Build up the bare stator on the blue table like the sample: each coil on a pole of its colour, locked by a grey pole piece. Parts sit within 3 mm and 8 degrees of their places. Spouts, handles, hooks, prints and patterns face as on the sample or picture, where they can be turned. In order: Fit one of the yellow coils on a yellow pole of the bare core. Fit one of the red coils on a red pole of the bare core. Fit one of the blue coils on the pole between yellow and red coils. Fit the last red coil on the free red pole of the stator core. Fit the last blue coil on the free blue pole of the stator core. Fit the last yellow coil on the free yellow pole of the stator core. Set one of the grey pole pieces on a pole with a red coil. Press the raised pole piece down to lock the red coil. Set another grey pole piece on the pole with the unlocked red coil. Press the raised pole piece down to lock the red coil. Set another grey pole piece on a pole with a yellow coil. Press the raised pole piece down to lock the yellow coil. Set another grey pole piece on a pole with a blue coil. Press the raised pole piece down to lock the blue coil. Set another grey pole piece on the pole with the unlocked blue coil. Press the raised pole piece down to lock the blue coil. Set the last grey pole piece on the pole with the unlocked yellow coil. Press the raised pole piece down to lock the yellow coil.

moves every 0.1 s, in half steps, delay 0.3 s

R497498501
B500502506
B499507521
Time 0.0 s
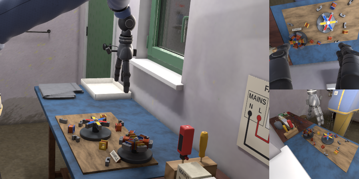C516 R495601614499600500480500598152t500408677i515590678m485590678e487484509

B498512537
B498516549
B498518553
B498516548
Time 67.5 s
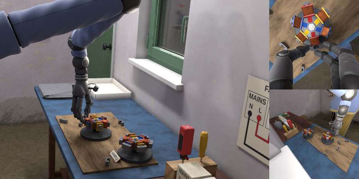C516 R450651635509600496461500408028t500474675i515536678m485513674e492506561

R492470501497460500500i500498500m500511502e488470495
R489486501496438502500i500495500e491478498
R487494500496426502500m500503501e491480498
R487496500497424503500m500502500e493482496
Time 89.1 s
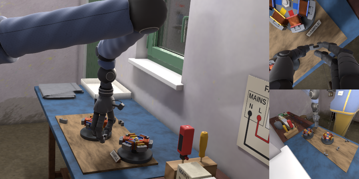C516 R477649587499600499446498416023t500476675i515533679m485511673e509514496

R468482609502548501500t500512496m500502501
R468484612500550500500i500477494
R467488611499550502500t500511497i500478494m500502501
R468494609500548500500t500510497i500479494m500502501e484518596
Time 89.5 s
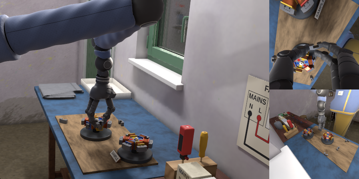C516 R471644611498600499419498441024t500476676i515533679m485512674e507513520

R469500605500544500500e480520595
R471504596500538500500i500482495m500502500e480524585
R478510576500526500500t500510497m500502500
R485512552501514498500t500509497i500481495
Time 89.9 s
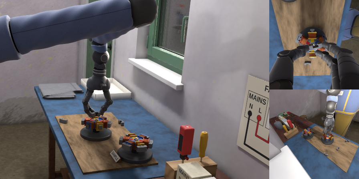C516 R464643635497600498403496474026t500475676i515532679m485514675e503517543

R490514531501506498500
R493514515
R496508505t500511496i500480494
hold
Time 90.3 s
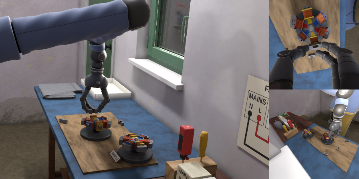C516 R461646648497600498401496488027t500474676i515532679m485516675e500521555

Rt500512496i500479494m500498500
hold
hold
R498504499502500501500
R500510497503500503500
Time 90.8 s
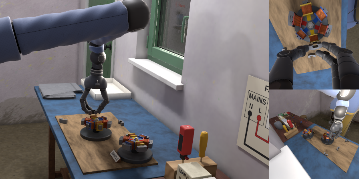C516 R460647648497600498401496487026t500474676i515532679m485515675e500522556

R500510497t500511497i500481495m500501500
R498508499
hold
Rt500510497m500501500
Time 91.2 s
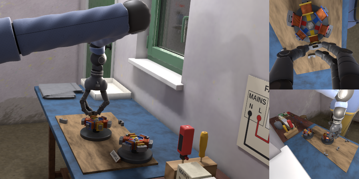C516 R461649648495600500401495487026t500474676i515532679m485514675e501524554

hold
R499498502m500501500
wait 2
R497500500
R497504500498500499500
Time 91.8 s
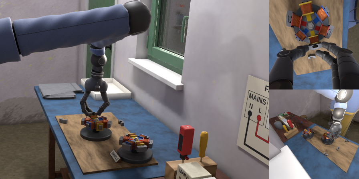C516 R461650648495600500401495487027t500474676i515531679m485516675e501525554

R497508500
R497510500
R497514500t500511497i500480494m500499500
R497518500
R498516499i500481495
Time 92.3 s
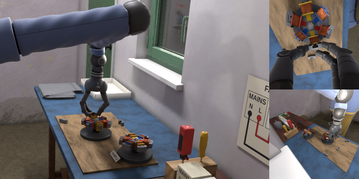C516 R461650648496600499401496487027t500474676i515531679m485516675e501525555

R498514499t500514495i500483497
Rt500515495m500499500
Ri500482496
Rt500514495m500499499
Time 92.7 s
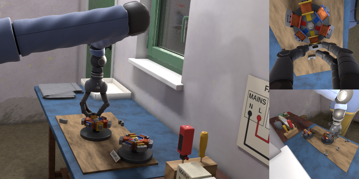C516 R461651648496600499401496487026t500475676i515532678m485515675e501526555

hold
Rt500510497i500485497m500499500
R497506500t500503499i500494499m500500501
R497500500500500500500t500498501i500499500m500501501
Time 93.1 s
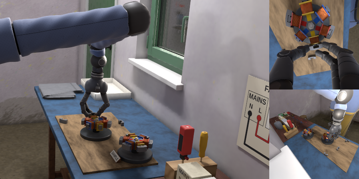C516 R461651648496600499401496487024t500477675i515534678m485514674e501526555

R497498500t500497500i500501500m500503500
R497496500t500496500i500502500m500504500
R497484500t500496500i500503500m500506500
R497468500t500487501i500511499m500520502e497478495
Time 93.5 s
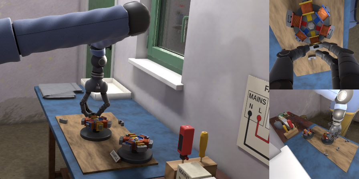C516 R461651648496600499401495487028t500475675i515535679m485515675e501526555

R496460502500492500500t500487501i500509499m500520502
R495462503500480500500t500490501i500504499m500517502
R495474506500458500500t500495501i500498500
R495486509502436501500i500495500m500504501
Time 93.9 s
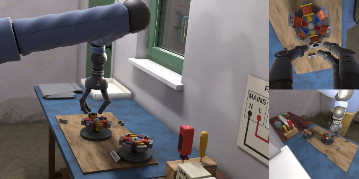C516 R461645648496600499401496485050t500464676i515543678m485530676e500521554

R492494509502426501500e484472516
R489496509502424501500
R491494511503424500500
R492496509503424500500
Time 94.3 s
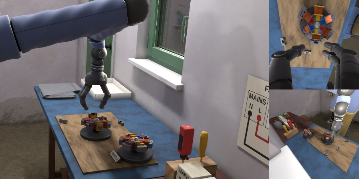C516 R460642649495600498417495445058t500459677i515541678m485539678e498515556

R492498509503424500500e483474517
R491500508504424498500e481472516
R492500509504424498500e483474514
R492500509504424498500e484478513
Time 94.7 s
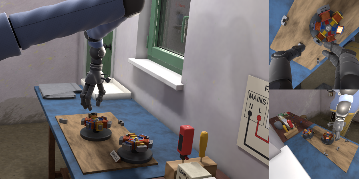C516 R459642651496600497461496408058t500459677i515540678m485539678e494508560

R491502511504428498500e486482514
R491504508503438500500e487486512
R494508508503458500500
R494508508503478500500
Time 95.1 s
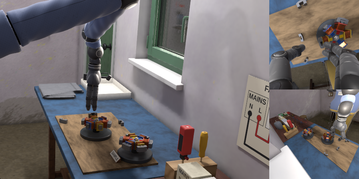C516 R457642653499600499518500402058t500459677i515540678m485539678e489502563

R496504505501490498500
hold
hold
R497498500
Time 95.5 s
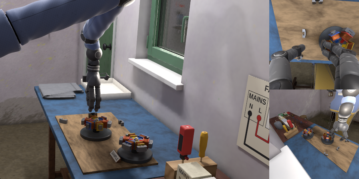C516 R457644654499600500539501408058t500459677i515540678m485539678e488501565

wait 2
R494506500497500500500
R493512502
R496516502
R498516499
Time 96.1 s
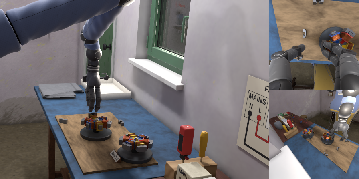C516 R456644654499600500539501408058t500459677i515540678m485539678e488502566

R496522499
R496528502m500502501
R496534502i500502502m500503502
R496538502m500504503
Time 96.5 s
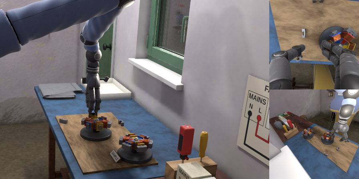C516 R456646654499600499539499408056t500459677i515539677m485538677e487503568

R495542503i500503503m500504503
R495538503m500504503
R496530502506500502500i500501503
hold
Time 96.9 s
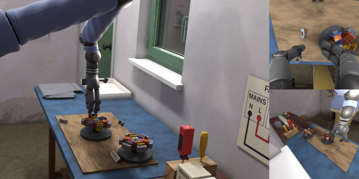C516 R456649654500600497539497408057t500459677i515539677m485539677e487505571

hold
hold
R497504500503500503500t500502500i500499501m500500501
R494486500502502501500t500508499i500495500m500495500
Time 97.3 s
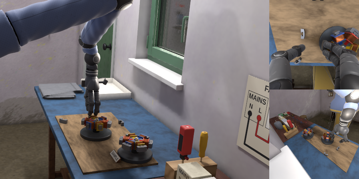C516 R456650655501600496539495408059t500459677i515540678m485540678e486505572

R483478501502506501500t500515497i500489498m500489498
R470474501503514500500t500517496i500487497m500486497
R456484505503538500500t500495501i500501500m500501500e502508504
R452496507501564498500e507528511
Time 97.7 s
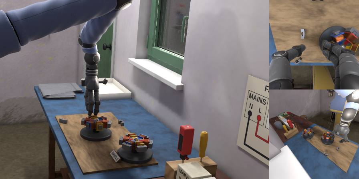C516 R455649655501600494538494408052t500463676i515538678m485538678e485504572

R454504508500576500500e511540512
R457506508500580500500e511544512
R455508507501582498500t500499500e509544511
R456508505500582497500
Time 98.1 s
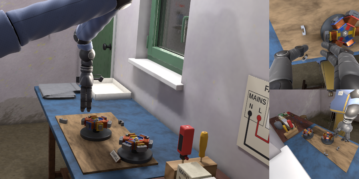C516 R448647656501600495511495401045t500466676i515534677m485534677e485506573

R459508505500582497500
R459508508501582498500
R459510505501582498500
R461512503501582498500e502538513
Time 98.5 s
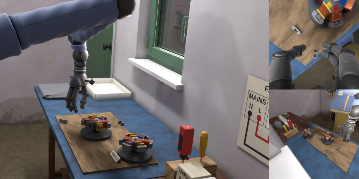C516 R437648658499600496444496417052t500462677i515536678m485537678e488517576

R459512505503582497500e500538516
R458514506503580497500e497538519
R458516506501572498500e484504526
R461518506501560498500e480496527
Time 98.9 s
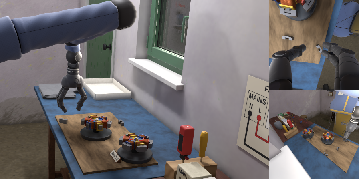C516 R429651659498600498406498467052t500462677i515536678m485537678e488526579

R471518504501538498500
R480518502500516500500
R490508499
hold
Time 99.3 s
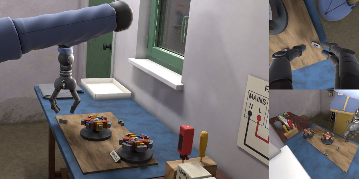C516 R420655660500600500401500516052t500462677i515536678m485537678e485528585

R498498499
hold
hold
R502512501501502498500
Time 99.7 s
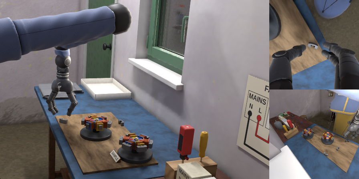C516 R419657660500600499402500520052t500462677i515536678m485537678e485529585

R504528501501504498500
R503536500
R503538500
R500530500
R498520499
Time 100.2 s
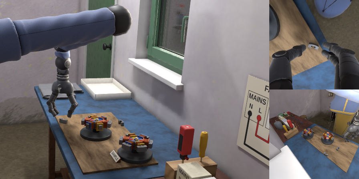C516 R420661660500600500402500522052t500462677i515536678m485537678e485533586

R498510499
hold
hold
Rt500504500i500496500m500496500
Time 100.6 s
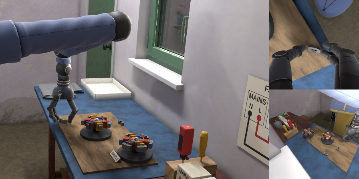C516 R420668660500600500402500522052t500462677i515536678m485537678e485537587

Rt500512500i500488500m500489500
R497498500t500512500m500489500
Rt500501500i500499500m500499500
Rt500506498i500497499m500496499
Rt500514494i500492497m500488496
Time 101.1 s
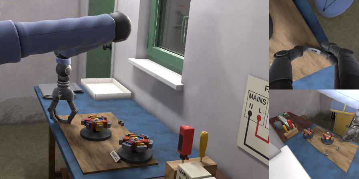C516 R420668660500600500402500522036t500470677i515528678m485530678e485537587

Rt500523491i500484495m500482494
Rt500520493m500481495
R498494499i500491497m500478493
R501482496t500517494i500495499m500475493
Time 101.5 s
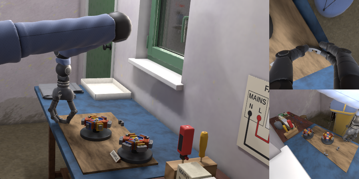C516 R420668660500600500402500522029t500474675i515520675m485531678e485537587

R505466491m500473492e509476484
R518448473500502500500i500498500e517458464
R531436453
R544436435502504501500
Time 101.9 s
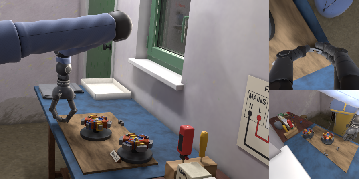C516 R421664659500600500402500522023t500476675i515511673m485533678e486534585

R553444424502506501500t500515495i500501500m500474492
R558454418499508502500
R560460417497510503500t500514496i500501501e545472394
R561468415500510503500i500501501m500475493e540478390
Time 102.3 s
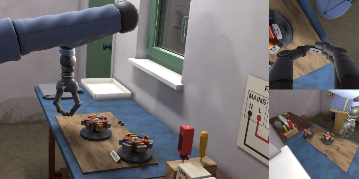C516 R430651646500600502403500525023t500476675i515510673m485533678e494524568

R561474415500510503500e537482385
R557484420499508502500t500514495i500501500m500476493
R551492430499506502500t500513495i500502500m500479494
R538502448499504502500t500512496i500502501m500480495
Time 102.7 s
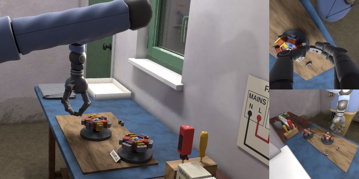C516 R444644627498600502405497532024t500475676i515512674m485532678e504519543

R527508465497504500500t500511496i500502501m500478494
R514512480
R506512492
R501506498
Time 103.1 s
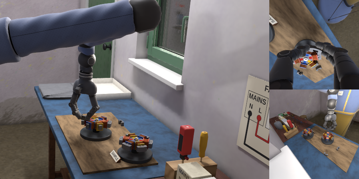C516 R454644615497600502407496535025t500475676i515514674m485533679e508520527

hold
R497498500
hold
hold
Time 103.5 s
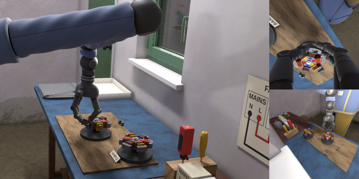C516 R455646613497600501407497536026t500475676i515514674m485532679e509521526

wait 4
R497496503
hold
hold
R497498500
hold
R502498504502500501500
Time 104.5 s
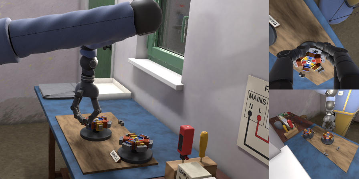C516 R455646614497600501407497536026t500475676i515514674m485532679e508521526

R507498511504500501500
R508500512
R507500511502500501500
R502500507
hold
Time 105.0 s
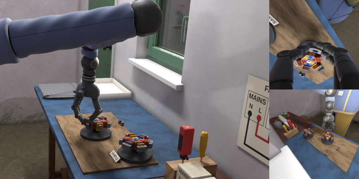C516 R456647615496600503407496536026t500475676i515514674m485532679e509522525

R497498500
hold
hold
R497504500
R497510500t500511497m500478493e500506503
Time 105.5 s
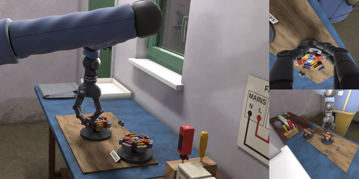C516 R457647616496600503407495536026t500475676i515514674m485532679e509523525

R499512502
R499508502
R499504502
hold
hold
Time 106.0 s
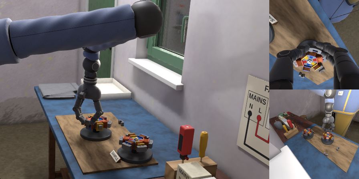C516 R457649616496600503407495536026t500474676i515514674m485531678e509524526

hold
hold
R497498503500500497500t500511497i500502501m500480494
R498498506498500496500
R498498506498500496500i500501500
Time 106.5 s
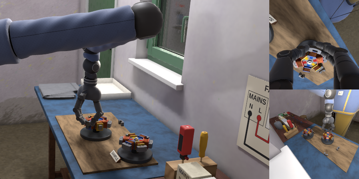C516 R457650616496600503407495536026t500474676i515514674m485531678e509524526

hold
hold
Rt500511497i500501500
hold
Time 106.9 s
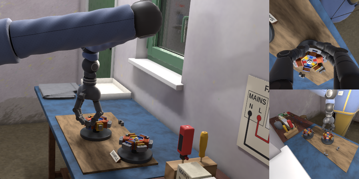C516 R457650617498600503407497536027t500474677i515515675m485531678e509523528

hold
R499500502501500498500
R499500502503500497500
R497500500505500497500
R497500500505500497500
R497502500504500495500
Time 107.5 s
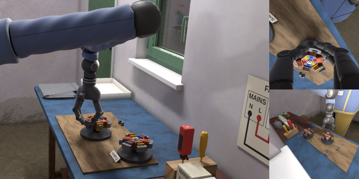C516 R457650617499600503407498535027t500474677i515516675m485531678e509523528

R499502502504500495500
R499504502
R499510502
R499514502
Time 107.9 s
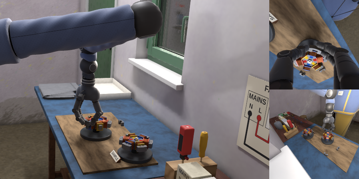C516 R457650616501600506406499535027t500474677i515516675m485531678e509523527

R499518502
R499516502
Rt500516494i500499500m500484497
Ri500498500m500483497
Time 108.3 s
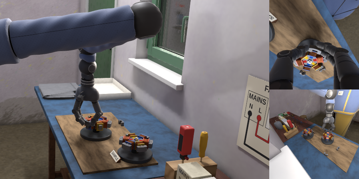C516 R457651616502600507406499535027t500474677i515516675m485531677e509525527

Rt500516494
R496512502t500516494i500497499m500480496
hold
Rt500512496i500499499m500484496
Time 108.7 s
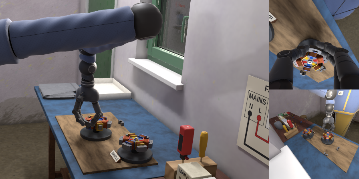C516 R457651616502600508406499535026t500475676i515515675m485532678e509525526

R496506502t500504499i500501500m500494499
R499500502500500500500t500499500i500502501m500501500
R499500502t500498500i500504501m500502500
R497496503t500496500i500505501m500502500
R496480502t500496500i500506500m500503500
